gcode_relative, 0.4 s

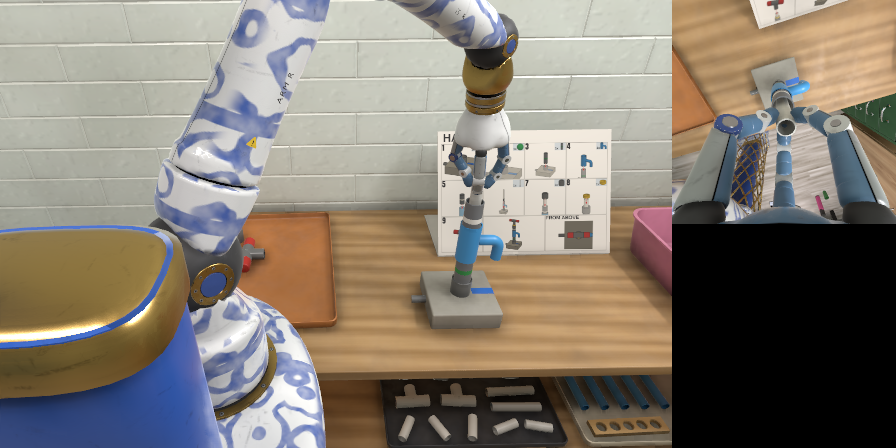R 378 -421 1056, 14 -12 -98, -73 -68 -2, 13, tips 0 -15 146, 14 9 147, -11 6 145. Base. Camera -340 -145 1442, 84 -3 -54, -4 -100 -1

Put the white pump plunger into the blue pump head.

G91 G1 X0.1 Y-0.1 Z-5.7 A0.0 B-0.3 C0.0 S0.0
M100 (thumb) 0.0 -7.2 6.4
M100 (index) 5.2 1.0 7.1
M100 (middle) -10.0 7.0 10.0
